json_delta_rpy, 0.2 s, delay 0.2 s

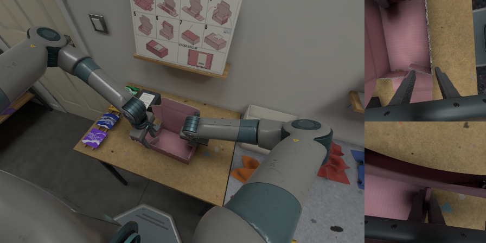R 570 -156 19, 26 -5 -96, 1 -100 6, 12. L 484 58 62, 7 -6 -100, -100 2 -7, 52. Base. Camera 163 -218 791, 54 19 -82, 34 -94 1

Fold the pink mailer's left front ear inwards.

{"right": {"grip": 0.06}, "left": {"position": {"x": 11.5, "y": 19.3, "z": 4.1}, "rotation": {"roll": -0.4, "pitch": 0.1, "yaw": 12.9}, "grip": 0.27}}
